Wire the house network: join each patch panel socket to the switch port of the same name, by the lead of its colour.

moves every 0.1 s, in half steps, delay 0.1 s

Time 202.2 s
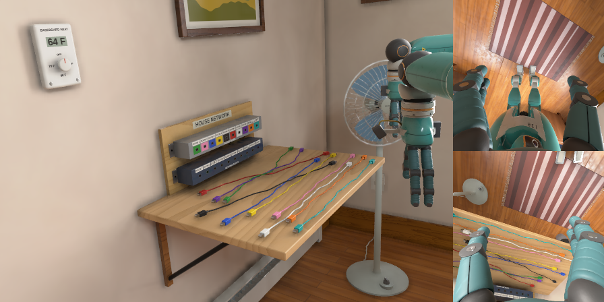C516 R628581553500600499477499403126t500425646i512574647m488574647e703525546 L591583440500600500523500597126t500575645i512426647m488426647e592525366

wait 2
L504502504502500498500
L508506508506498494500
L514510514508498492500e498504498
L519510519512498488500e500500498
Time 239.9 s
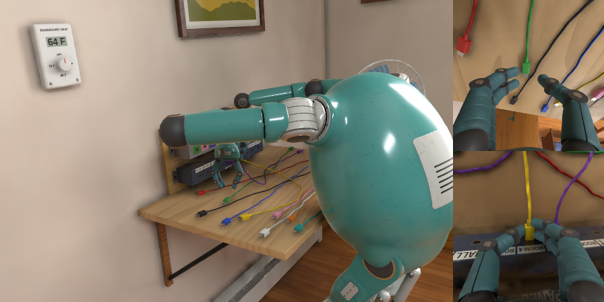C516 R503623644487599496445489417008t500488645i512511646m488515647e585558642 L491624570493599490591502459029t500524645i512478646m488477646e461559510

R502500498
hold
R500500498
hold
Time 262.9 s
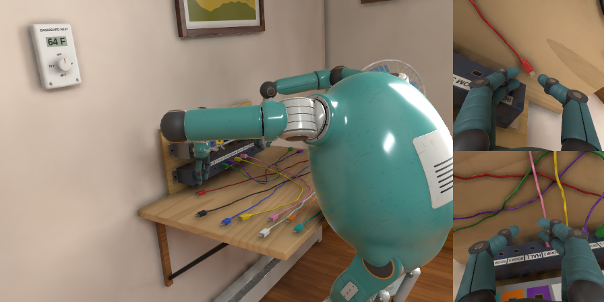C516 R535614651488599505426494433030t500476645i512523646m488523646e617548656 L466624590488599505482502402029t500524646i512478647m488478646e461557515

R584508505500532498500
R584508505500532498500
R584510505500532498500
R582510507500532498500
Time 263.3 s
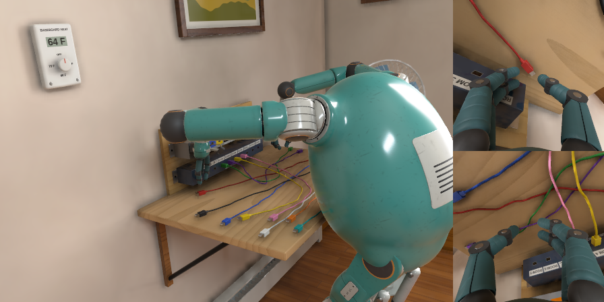C516 R554616652490599508412495453030t500476645i512523646m488523646e633547658 L466624590488599505482502402029t500524646i512478647m488477647e461557515

R582510507500532498500
R584510505498532498500
R582510505500530498500e574486488
R582510507500530498500e571486484
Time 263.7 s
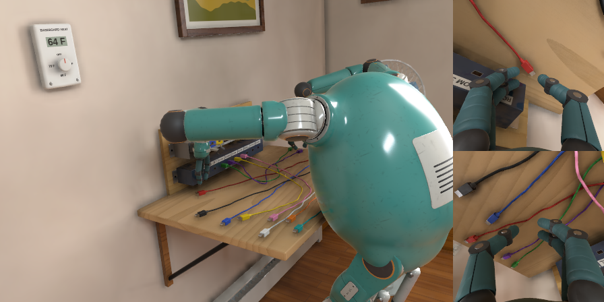C516 R573618653493599510403495476030t500476645i512523646m488523646e650545656 L466624590488599505482502402029t500524646i512478647m488477647e461557515

R582508505500532498500e571486480
R582510505500532498500e571486476
R582508507500532498500
R582510507500532498500
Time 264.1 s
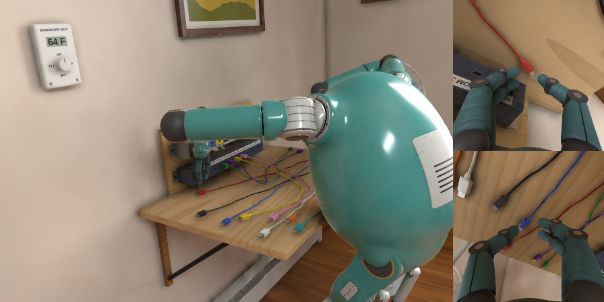C516 R591619655496599512400496499030t500476645i512523646m488523646e666542651 L466624590488599505482502402029t500524646i512478647m488477647e461556515

R584512505498532498500
R584510505500530498500
R582508505500530498500
R582508505500532498500 Lm500497500
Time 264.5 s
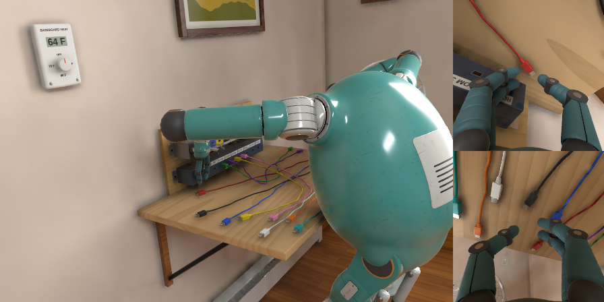C516 R609622656500599512403497523030t500476645i512523646m488523646e680538642 L466624590488599505482502402029t500524646i512478647m488477647e461557515

R582508507500532498500
R582508507500532498500
R582508505500532500500
R580508505500530500500
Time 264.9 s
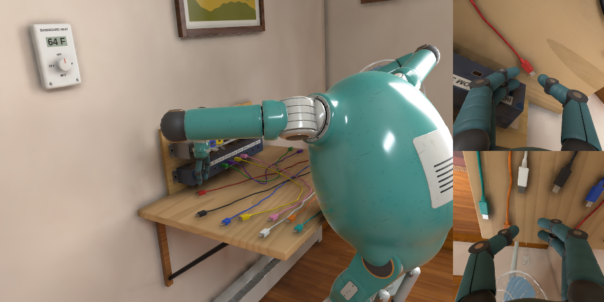C516 R628623657503599511411498546030t500476645i512523646m488523646e691533631 L466624590488599505482502402029t500524646i512478647m488478646e461557515

R564508506500524498500
R546506506500518498500e519496471 Lm500497501
R522504503
R506500502
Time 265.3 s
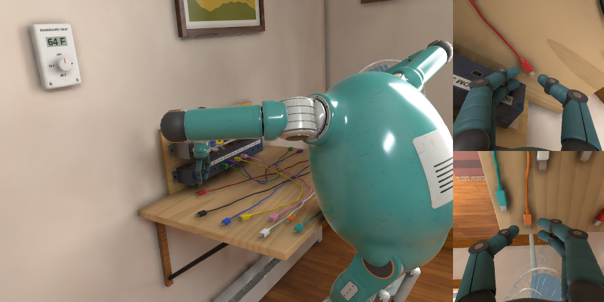C516 R639625658505599511418498557030t500476645i512523646m488523646e696531624 L466625590488599505482502402029t500524646i512478647m488477647e461557515

hold
hold
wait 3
R496500502
hold
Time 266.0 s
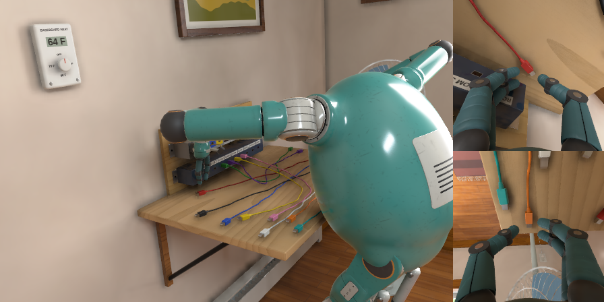C516 R639624658505599511418498557030t500476645i512523646m488523646e696531624 L466625590488599504482502402029t500524646i512478647m488477647e461557515

hold
Lm500497500
hold
R498504500t500504500i500496500m500497500
R498520498500502500500t500502500i500498500m500499500
R496536496500504500500t500507498i500494499m500495499
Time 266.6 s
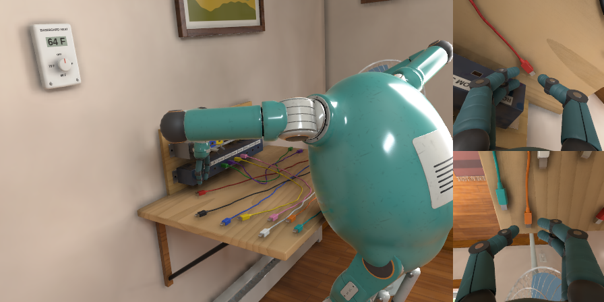C516 R638625658505599511418498557027t500478645i512521646m488522646e695532625 L466625590488599504482502402029t500524646i512478647m488478647e461557515

R496542496500504500500t500501500i500499500m500499500
R496542498t500507498i500495499m500495499
R498538500500502500500t500499501i500501501m500499501
R498530500t500503499i500497499m500497499
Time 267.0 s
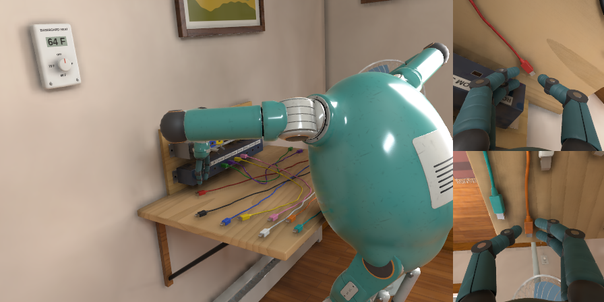C516 R638634657506599511419498559018t500482644i512517646m488519646e693534630 L466625590488599505482502402029t500524646i512478647m488478647e461557515

R500516500t500497502i500502501m500501501
Rt500498501
hold
Rt500497501i500503501
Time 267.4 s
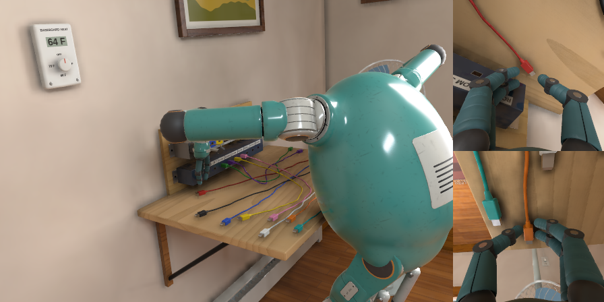C516 R638637657505599511420498560019t500482645i512517646m488519647e692535631 L466625590488599505482502402029t500524646i512478647m488477647e461557515

R500504500
Rt500497501i500503501
Ri500504501
Rt500496501
Rt500502501i500499501m500495500
R500502500t500503501i500497501
R502502498t500504501m500494500
Rt500506500i500495500m500494500
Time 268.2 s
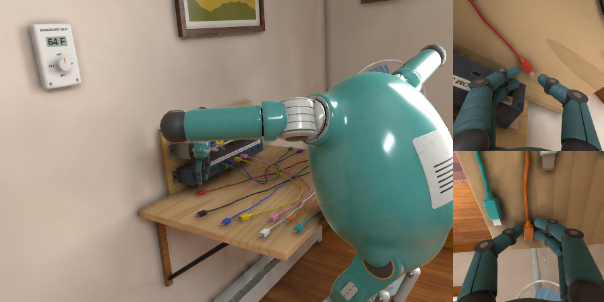C516 R638636657505599511420498560015t500484646i512517647m488515647e692535630 L466625590488599505482502402029t500524646i512478647m488477647e461557515

Rt500504500i500495500m500497500
Rt500501499i500495500m500500499
Rt500500499i500495500
Ri500494500m500499499
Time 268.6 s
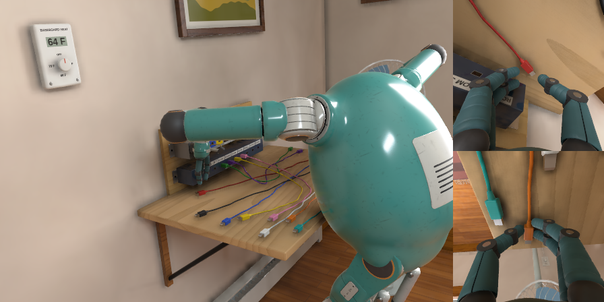C516 R638636657505599511420498560012t500484646i512512647m488515647e692535630 L466625590488599505482502402029t500524646i512478647m488477647e461557515

Ri500498500
Rt500507497i500497498m500495498
Rt500513495i500492497m500490497
Rt500517493i500488495m500487495
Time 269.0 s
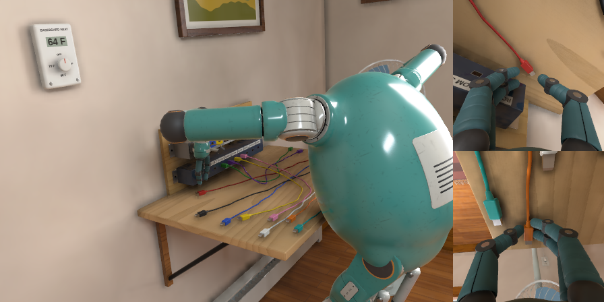C516 R638636657505599511420497560009t500486645i512511646m488514646e692535630 L466625590488599505482502402029t500524646i512478647m488477647e461557515

R500502500
hold
hold
R492482504500492498500
R478464509500482498500
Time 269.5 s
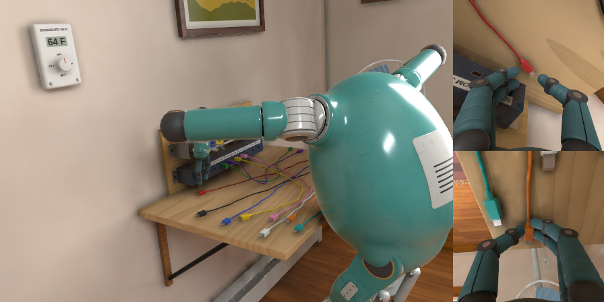C516 R637635657505599511418498558008t500487645i512511646m488514647e692534630 L466625590488599504482502402029t500524646i512478647m488477647e461557515

R450466516500474500500t500510496i500492497m500491497
R427480518500468500500
R409492521500464500500
R401498523500462500500
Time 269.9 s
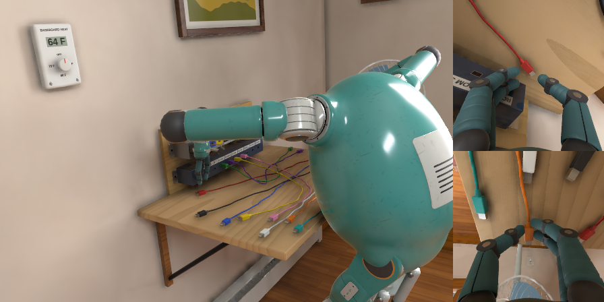C516 R623630661503599512407498538009t500487645i512511646m488514647e686538637 L466625590488599504482502402029t500524646i512478647m488477647e461557515

R401500523500462498500
R401500521500462500500e428526554
R403500519500462500500e426520547
R407500519500462500500
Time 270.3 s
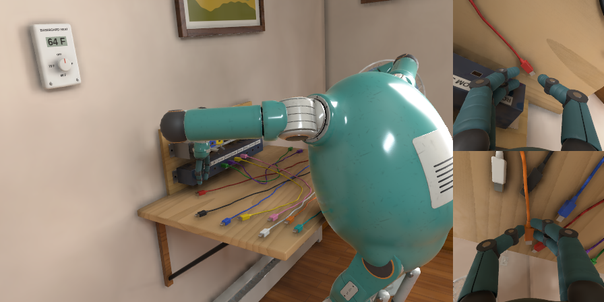C516 R601630665500599512400498510009t500487645i512511646m488514647e671543649 L466625590488599504482502402029t500524646i512478647m488478646e461557515

R414502513500462500500 Lm500497501
R420498509502464502500
R428502502500464500500
R436502498500462500500
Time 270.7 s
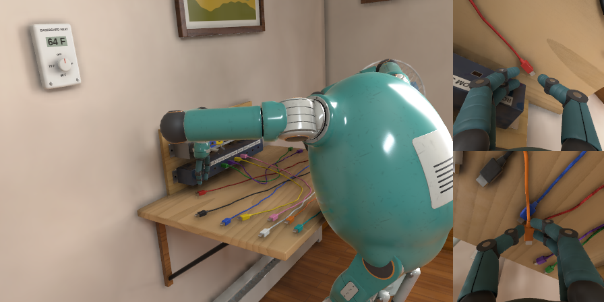C516 R584630667496599511402499482009t500487645i512511646m488514647e657548655 L466625590488599504482502402029t500524646i512478647m488478647e461557515

R442502494500462502500
R444502492502464502500
R444502492502464500500
R444502492500462500500e452504508
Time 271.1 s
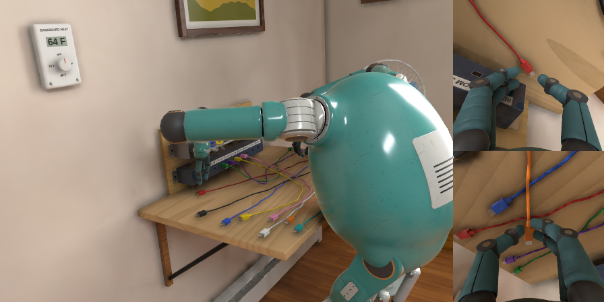C516 R571630665493599511411498455009t500487645i512511646m488514647e647550657 L466625590488599504482502402029t500524646i512478647m488477647e461557515

R446502490500462500500
R444502490500462500500
R438502488500462500500
R427496482500464500500
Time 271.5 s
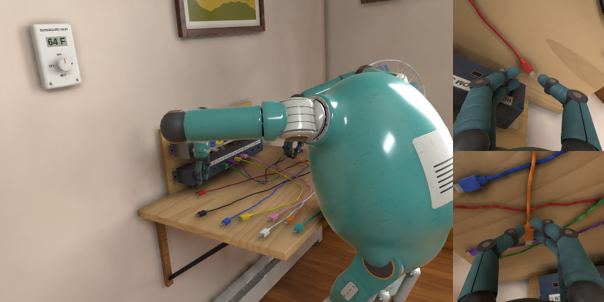C516 R559631662490599508428498431009t500487645i512511646m488514647e637552659 L466625590488599504482502402029t500524646i512478647m488478647e461557515

R417490473500472500500 Lm500497500
R407482465500478500500
R407474467496482504500e420498489
R411468479492486506500e432494486 Lm500497500
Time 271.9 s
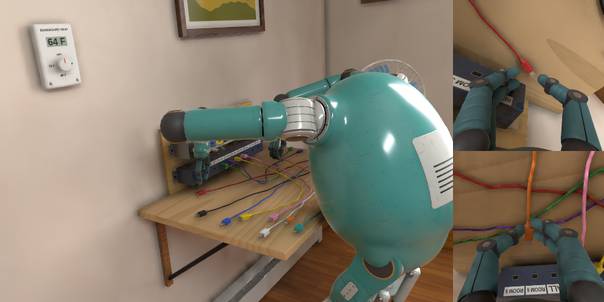C516 R540627655488599505442497419009t500487645i512511646m488514647e620553657 L466625590488599504482502402029t500524646i512478647m488478647e461557515

R420474499490488506500
R430486512490490506500
R447494522492494504500
R463502523
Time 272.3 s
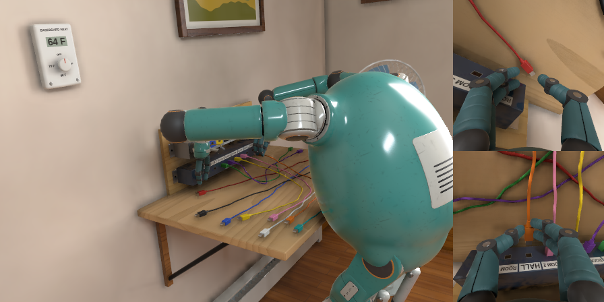C516 R525623657484599497448489415009t500487645i512511646m488514647e608555654 L466625590488599504482502402029t500524646i512478647m488478646e461557515

R478504515
hold
R500500502502500502500
hold
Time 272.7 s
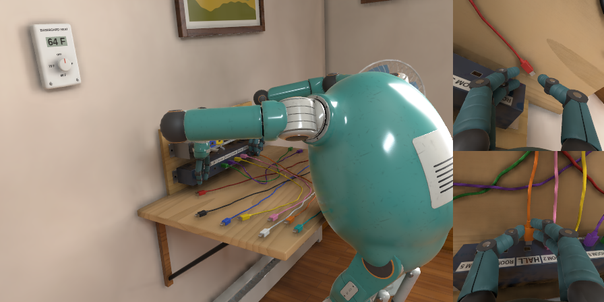C516 R522623658484599497448489415009t500487645i512511646m488514647e606555653 L466625590488599504482502402029t500524646i512478647m488478646e461557515

R500500502500500500500
hold
hold
R492502506498500498500 Lm500496501
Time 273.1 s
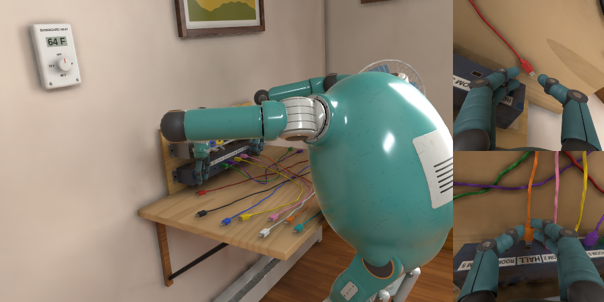C516 R522623658484599497448489415009t500487645i512511646m488514647e606555653 L466625590488599504482502402029t500524646i512478647m488478646e461557515

R484502513496502498500
R482502515496502498500
R484502513
R486502510
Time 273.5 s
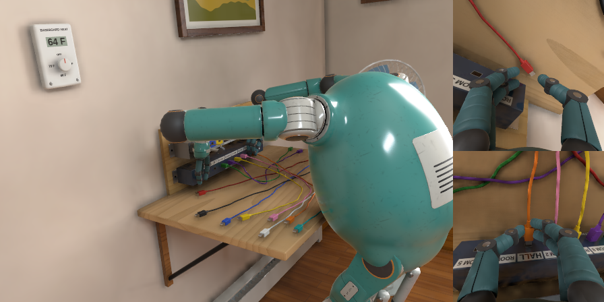C516 R519623661485599494447487416009t500487645i512511646m488514647e601557651 L466625590488599504482502402029t500524646i512478647m488477647e461557515

R486502508
R490500508t500511495i500491496m500490496 Lm500497500
Rt500513495i500490496m500489496
Rt500514493i500489495m500488495
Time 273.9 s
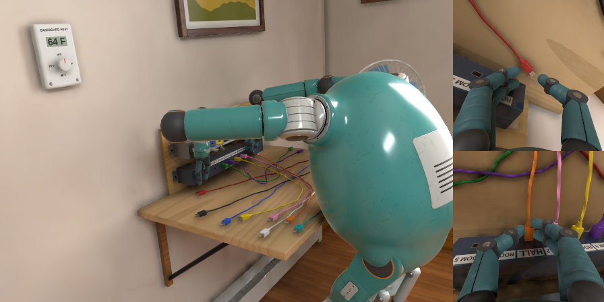C516 R518623662485599494447487416008t500487645i512511646m488514647e599557650 L466625590488599504482502402029t500524646i512478647m488477647e461557515

Rt500515493i500488495m500487495
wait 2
R488500506
R482500513
R478500515
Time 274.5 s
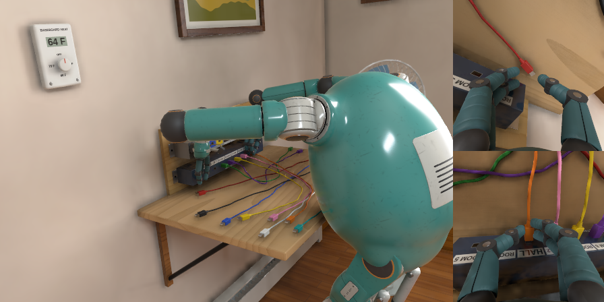C516 R517623662486599494447487416008t500487645i512511646m488514647e598557650 L466625590488599504482502402029t500524646i512478647m488478647e461557515

R477500517
hold
hold
R484502513
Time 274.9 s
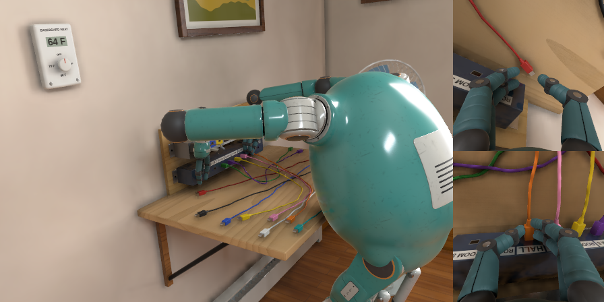C516 R516623663487599494448488416008t500487645i512511646m488514647e596558648 L466624590488599504482502402030t500524646i512478647m488477647e461557515

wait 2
R488502508
R492502506
R496502502 Lm500498500
R500502500
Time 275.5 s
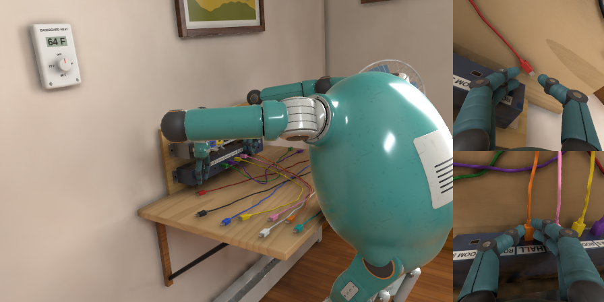C516 R516623663486599494448488416008t500487645i512511646m488514647e597558649 L466624590488599504482502402029t500524646i512478647m488477647e461557515

R500502500 Lm500498501
hold
Rt500510496i500492497m500491497
hold
hold
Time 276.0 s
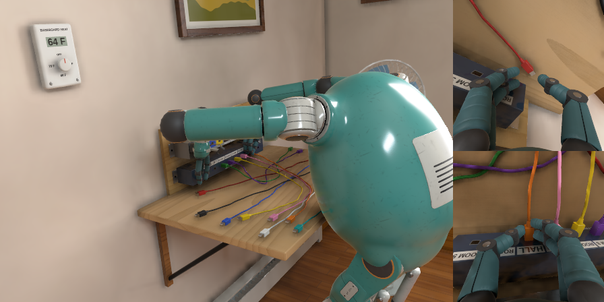C516 R517623663485599495447487416009t500487645i512511646m488514647e598557650 L466624590488599505482502402029t500524646i512478647m488478647e461557515

Rt500508497i500493498m500492497
Rt500501499i500501499m500498498
Rt500493500i500509500m500505499
Rt500490501i500511500m500508500 Lm500497500
Rt500490501i500510501m500508500
R498500500t500495500m500505500
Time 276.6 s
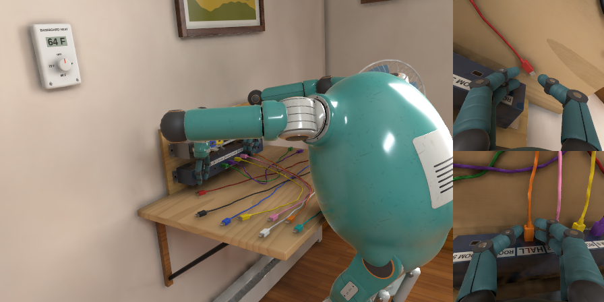C516 R517623663485599495447487416026t500478646i512521647m488521647e598558650 L466624590488599505482502402029t500524646i512478647m488478647e461557515

Rt500498500i500502500m500502500
hold
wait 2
R504488500
R512466498500502500500e514472510
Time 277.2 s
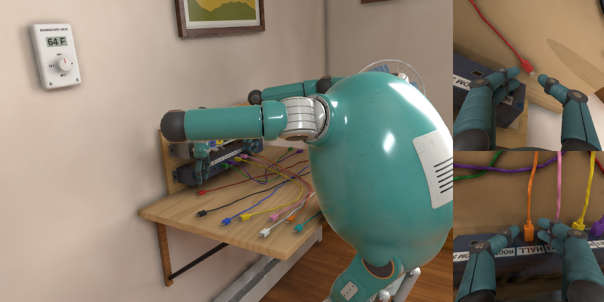C516 R517623663485599495447487416029t500476645i512522647m488523646e599557650 L466624590488599505482502402029t500524646i512478647m488478647e461557515

R526456497500510500500 Lm500496500
R544466493500522498500
R556478490502532498500
R560488492502538498500 Lm500496501
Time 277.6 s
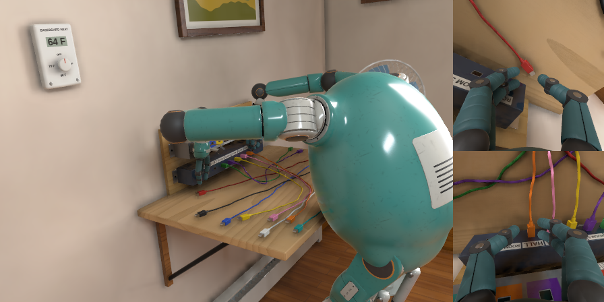C516 R524615661485599497438488422029t500476645i512522647m488523646e609550654 L466625590488599505482502402029t500524646i512478647m488478646e461557515

R558494496500540498500
R556496504500538498500
R556498510500538498500
R555502516500536498500
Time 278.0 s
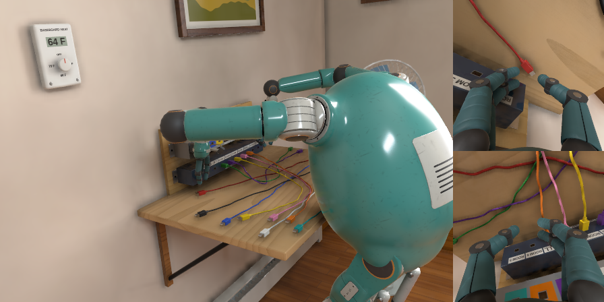C516 R537613661486599503418490443029t500476645i512522647m488523646e621547657 L466625590488599505482502402029t500524646i512478647m488477647e461557515

R549506516500534498500e542490505
R547508516500532498500e536488503
R547508516500532498500
R545508517500532498500
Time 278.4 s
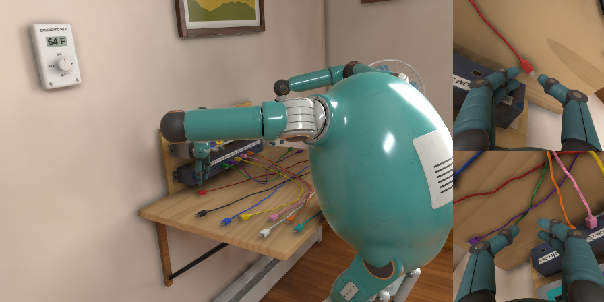C516 R548615665488599506406491466029t500476645i512522647m488523646e631545658 L466625590488599505482502402029t500524646i512478647m488478647e461557515

R545510517500532496500
R545510517498532496500
R547510516498530498500
R545510515500530498500
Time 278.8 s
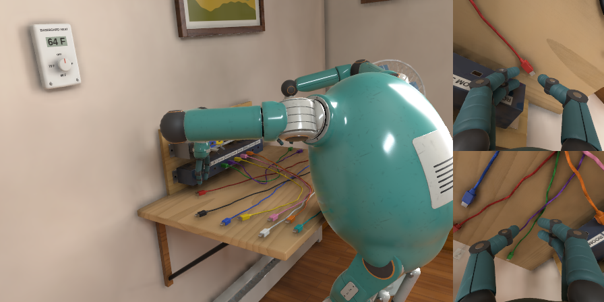C516 R558616668492599508401493490029t500476645i512522647m488523646e638545658 L466625590488599505482502402029t500524646i512478647m488477647e461557515

R545510515500532498500
R545510517500532498500
R545510517500530498500
R545508517500530496500e528492495
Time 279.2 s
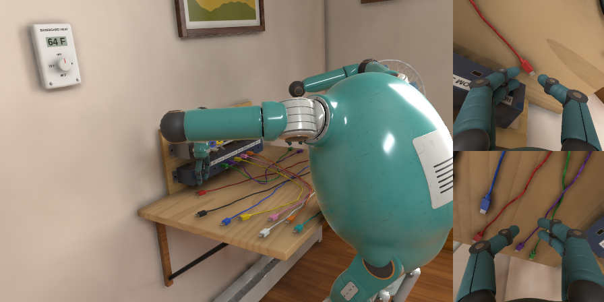C516 R568618672495599510401494513029t500476645i512522647m488523646e645545657 L466625590488599505482502402029t500524646i512478647m488478647e461557515

R545508515500532496500e528488493
R545508515500532498500
R545510517500530498500
R547514516500530498500
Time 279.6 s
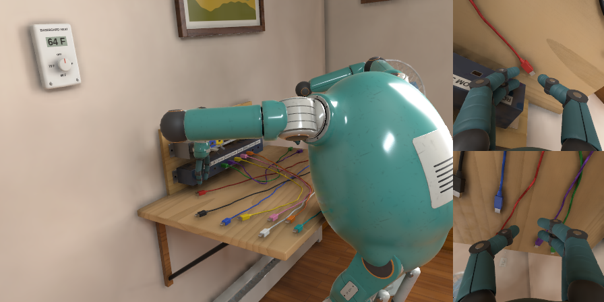C516 R579620675499599511407495536029t500476645i512522647m488523646e652544656 L466624590488599505482502402029t500524646i512478647m488478647e461557515

R545510517500532498500
R545508517500532498500
R545508517500532498500
R545510517500530498500
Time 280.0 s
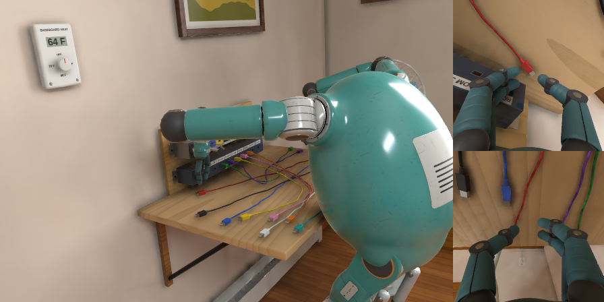C516 R589622679503599511418496557029t500476645i512522647m488523646e658544654 L466625590488599505482502402029t500524646i512478647m488478647e461557515

R545510517500530498500
R545508517500530498500
R539508515500528498500
R530506511500522498500
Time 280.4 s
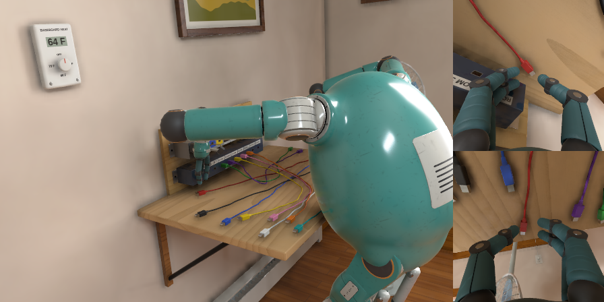C516 R599624682507599510433497574029t500476645i512522647m488523646e663544652 L466625590488599505482502402029t500524646i512478647m488478647e461557515

R518504507500514498500
hold
hold
hold
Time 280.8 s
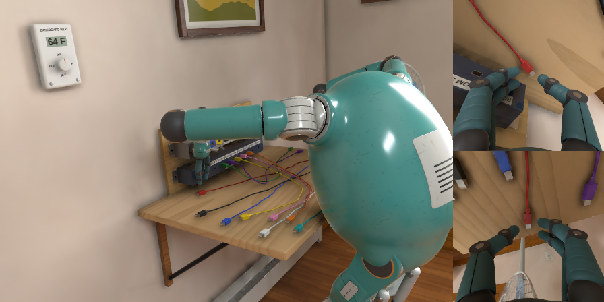C516 R602624683509599509440498580029t500476645i512522647m488523646e664544652 L466625590488599505482502402029t500524646i512478647m488478647e461557515

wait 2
R498518500500502500500t500502500i500499500m500499500
R496538500500506500500t500507498i500495499m500495499
R496546500498506500500t500502500i500499500m500499500
R496542500500504500500t500507498i500494499m500495499e488512506
